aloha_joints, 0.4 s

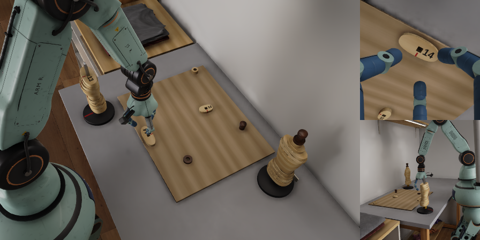R joints -4 24 130 0 21 -70, 361 25 107, 0 0 -100, 27 96 0, 50, tips 0 -33 146, 29 16 147, -29 16 147. Torso joints 311. Base. Camera 3 -503 961, 43 43 -80, 73 -68 2
[-0.063, 0.419, 2.272, -0.003, 0.361, -1.228, 0.35, 0.000, -0.033, 0.146, 0.029, 0.016, 0.147, -0.029, 0.016, 0.147, 0.311, 0.000, 0.000, 0.000]

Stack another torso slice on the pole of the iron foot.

[-0.018, 0.492, 2.263, -0.008, 0.290, -1.260, 0.35, 0.000, -0.033, 0.146, 0.029, 0.016, 0.147, -0.029, 0.016, 0.147, 0.311, 0.000, 0.000, 0.000]
